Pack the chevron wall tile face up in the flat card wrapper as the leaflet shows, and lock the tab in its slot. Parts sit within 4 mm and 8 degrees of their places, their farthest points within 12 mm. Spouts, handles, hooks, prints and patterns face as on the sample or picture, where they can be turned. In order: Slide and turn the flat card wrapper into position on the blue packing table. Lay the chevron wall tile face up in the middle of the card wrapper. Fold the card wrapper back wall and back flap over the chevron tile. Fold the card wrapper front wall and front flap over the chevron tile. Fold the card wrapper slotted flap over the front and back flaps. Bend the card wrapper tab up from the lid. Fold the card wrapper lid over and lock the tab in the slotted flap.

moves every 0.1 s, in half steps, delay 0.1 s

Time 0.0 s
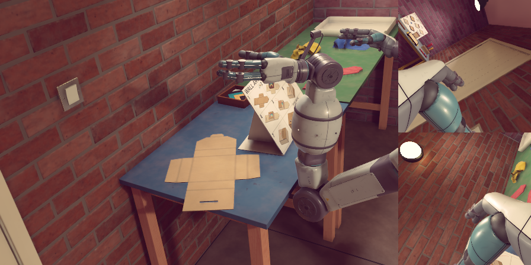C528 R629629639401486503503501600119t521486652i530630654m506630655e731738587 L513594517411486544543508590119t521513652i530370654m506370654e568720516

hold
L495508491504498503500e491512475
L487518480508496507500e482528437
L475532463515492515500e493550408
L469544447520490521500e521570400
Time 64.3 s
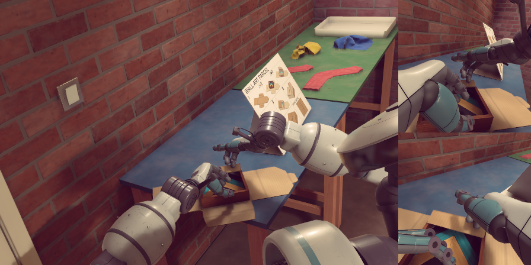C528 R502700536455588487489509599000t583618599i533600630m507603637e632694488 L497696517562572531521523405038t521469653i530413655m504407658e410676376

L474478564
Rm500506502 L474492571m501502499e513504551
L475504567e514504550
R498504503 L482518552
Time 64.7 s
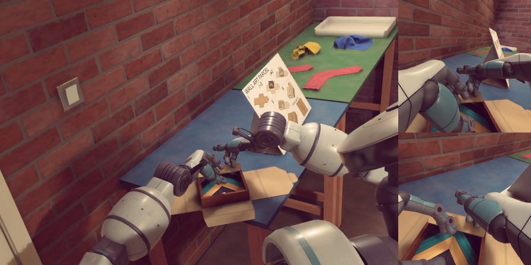C528 R502700536455588487489509599000t583618599i533600630m507605637e632694488 L492692530562572530520522405037t521471653i530413655m506413655e412675385

R498498503 L488524537
R498484499498500499500 L494530521
R499472492502500497500 L497528510
R503466477512500494500m500498499e503478510 L499526504
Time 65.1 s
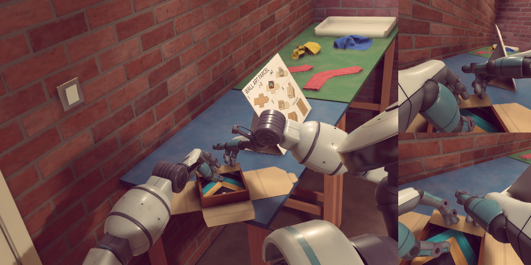C528 R502698536455588487489509599000t583618599i533600630m507610639e632693489 L490696537562572531520523405036t521471653i530413655m507415653e414678390

R507474459519502489500m500496498e508480509 L499526504m499497502
R511486445527506486500e505486507 Lm498496502
R511492435531506484500e501488506 Lm498495503
R511496429533506481500m500499500e495486506
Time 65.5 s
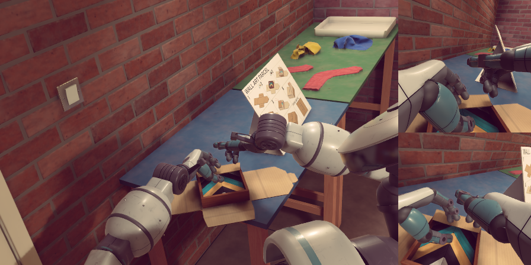C528 R504692527462592503492494599000t583618599i533600630m507606637e633690490 L490696537562572532521525405036t521471653i530413655m507416652e415679391

R511498429533506481500e487484507 Lm497494504
R511498429533506481500e480482509 Lm497493504
R512498430533506481500e474480510
R512498430533506481500e466476511 L498526503m497492505
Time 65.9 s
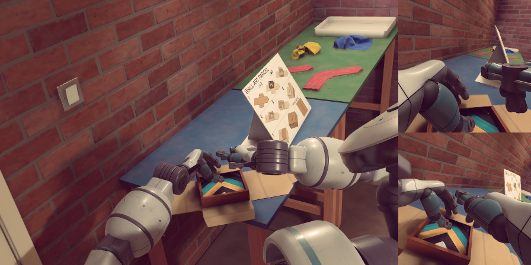C528 R508690510475592531494467594000t583618599i533600630m507605637e630686492 L490696537562572532520525405036t521471653i530413655m506416653e415679390

R510500433532506479500e461476510 Lm497491505
R505502455522504485500
R502502478510502490500 Lm497490505
R502504491505502494500
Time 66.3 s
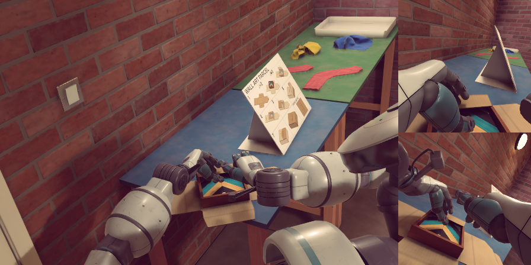C528 R510689500485587547493452587000t583618599i533600630m507605637e624683493 L490696537562572532520525405036t521471653i530413655m506416654e415679390

R499504492504502495500e489480507 Lm497489505
R497504490504500495500e490462513
R499502492507500495500e492450517 Lm496488505
R496502489505500497500e487432520
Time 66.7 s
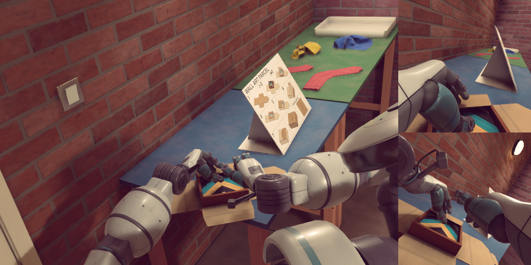C528 R511689498487586550492449586000t583618599i533600630m507605637e623679494 L490696537562572533521525405037t521471653i530413655m506414655e415679390

R490502484504498498500e477386525
R491502485504498495500e472346526 Lm497489503
R505502494505502494500e471328518
R511502493505504494500e463344504
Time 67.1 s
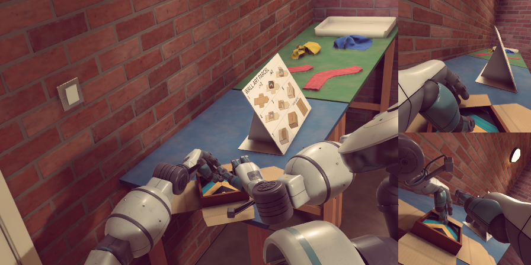C528 R510689495489583554490445583000t583618599i533600630m507605637e619656499 L490696537562572533520526406037t521471653i530413655m505413655e415679390

R508502486508504493500e454370494
R503502490e462420490
R500502497501502496500 Lm498493503
hold
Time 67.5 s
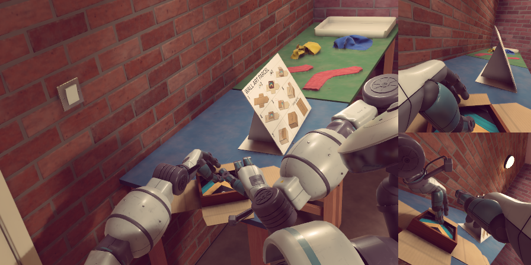C528 R512689492493580559490441580000t583618599i533600630m507605637e610629499 L490696537562572533520526406038t521471653i530413655m506410655e415679390

hold
Lm497494503
hold
R498504506 Lm497495503
R495506509
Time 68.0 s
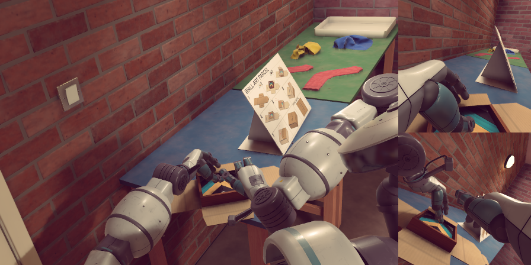C528 R512689492493581559490441580000t583618599i533600630m507605637e610629499 L490696537562572533521526406038t521471653i530413655m506411655e415679390

hold
Lm498495503
Lm498496503
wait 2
Rt507491506i499503506m500496499
Rt515459527i496511518m500481493 Lm498496503
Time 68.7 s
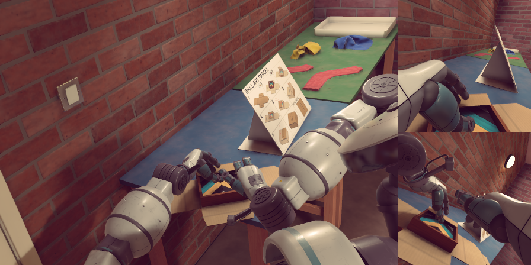C528 R512689493493581559490441580000t583618599i533601630m507605637e610629499 L490696537562572533521526406038t521471653i530413655m506412655e415679390

Rt497421547i492521522m500461481 Lm498497503
Rt453394549i492523515m501456467
Rt427406528i493512506m502471468
Rt441444508i496502501m501488480
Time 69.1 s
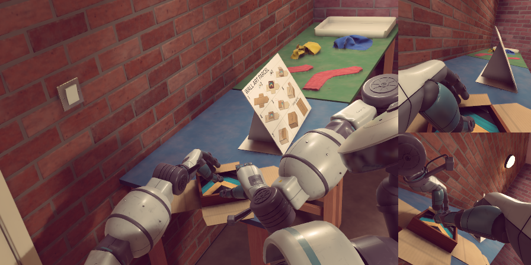C528 R512689493493581559490441580029t583546645i526623653m507568619e610629499 L490696537561572533521526406038t521471653i530413655m506412655e415679390

Rt471473496i498502499m500498489
Rt489490497i499503499m500498493 Lm497497502
hold
hold
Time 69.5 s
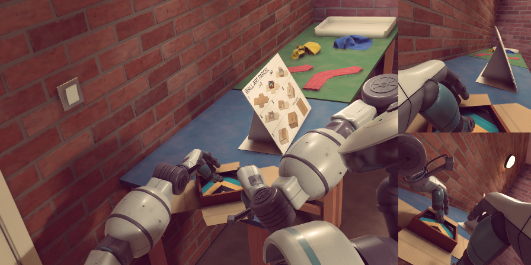C528 R512689493493581559490441580085t523487652i522630653m508556594e610629499 L490696537561572533521526406038t521471653i530413655m506412655e415679390

R492514504502494501500t499509501i500489502 Lm498498502
R483524505503486502500t500512501i500488502
R475536506506476502500t500512501e507496501
R471544505509470502500t500505500i500495500e513498503
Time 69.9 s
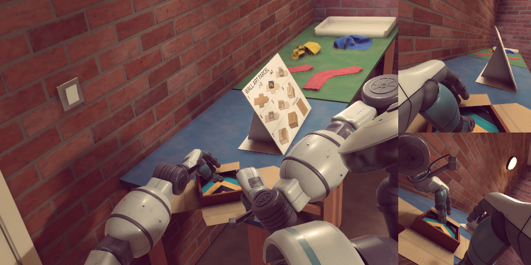C528 R510691493490580559487440579073t521494653i522620655m508555593e611630499 L490696537562572533521526406038t521471653i530413655m506412655e415679390

R474554507507472501500t500505500i500495500e507508501
R480562509504480501500t500505500i500495500e503520502
R487562513502488501500i500498500e505528504 Lm498498501
R495556516t500508501i500494501m500500497e503530502
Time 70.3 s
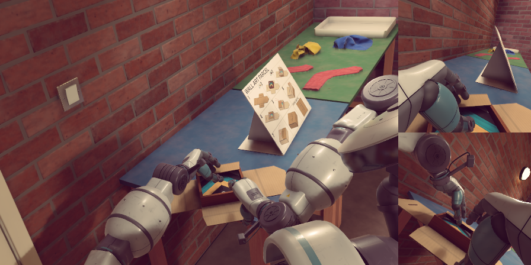C528 R505701494479576561473436572062t521501653i522614655m508555593e611631499 L490696537561572533521526406038t521471653i530413655m506412655e415679390

R498536524t500501500i500499500m500499500e504514501 Lm498499501
R498514529497500500500m500500501
R499486527495500503500
R504470524491500508500 Lm498499502
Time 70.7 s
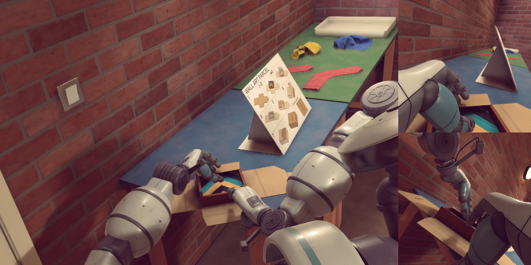C528 R504708497477576560472436571057t521505653i522611655m508554593e612635500 L490696538562572533520526406038t521471653i530413655m506412654e415679390

R510456526486498512500e557472502
R512450533482498513500e573470502
R513446544478498515500e585472499 Lm498500502
R515448555475498518500e591480496
